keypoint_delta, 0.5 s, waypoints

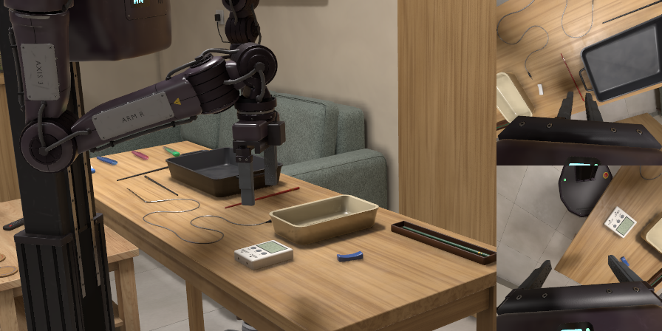R 0 350 1201, 0 100 0, 34 0 94, 110. L -21 335 1795, 0 100 -1, -10 1 99, 22. Base. Camera 1397, -1 25 97, 100 6 0

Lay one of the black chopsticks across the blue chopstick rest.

R500500500500500501500500501 L360551623488500497509500502 B500500500
